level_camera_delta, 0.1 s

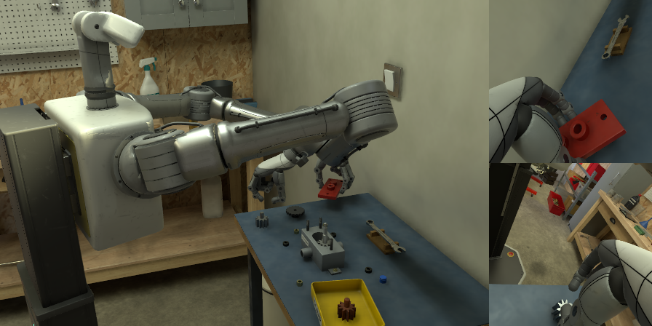R 44 593 1193, -5 100 1, -95 -5 32, 10, tips 17 32 122, 18 70 124, 7 47 80, -11 43 71. L 254 634 1360, 0 100 0, -91 0 40, 51, tips 13 -16 134, 26 -83 135, 6 -83 135, -11 -46 60. Base. Camera 692, -1 37 93, 100 4 0

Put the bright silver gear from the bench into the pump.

R486513536501507500501t500500500i500500500m500500500r500500499 L500499500500500500485t500482497i499509498m500509498r500501500 B500500500
